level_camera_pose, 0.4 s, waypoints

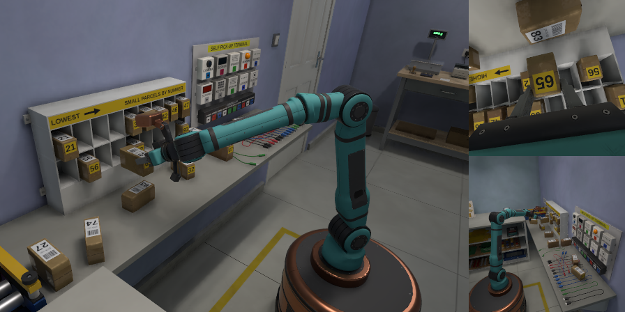R -260 550 1003, -73 49 48, -55 0 -83, 51. Base. Camera 728, 4 46 89, 100 -9 0
R435638501427549548445500417051 B500500500

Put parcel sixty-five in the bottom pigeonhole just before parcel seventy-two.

R420638511427548548445500417048
